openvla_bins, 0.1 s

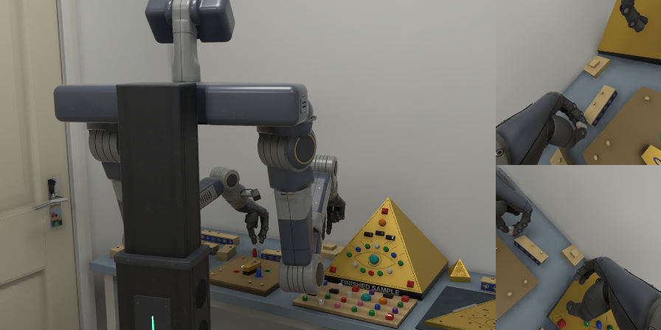R 215 189 1680, 1 98 18, 30 -18 94, 40, tips 15 19 125, 23 74 125, 7 74 125, -10 40 66, -21 39 60. L 29 227 1822, 2 98 19, -72 14 -67, 5, tips 14 -36 124, 24 -55 126, 6 -57 125, -10 -43 56, -22 -41 51. Base. Camera 1423, -2 -98 -18

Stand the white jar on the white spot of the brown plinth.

128 128 128 128 128 128 106 128 128 128 128 128 128 128 128 128 128 128 128 128 128 128 120 131 109 128 115 127 0 128 128 128 128 128 128 128 128 128 128 128 128 128 128 128 128 128 128
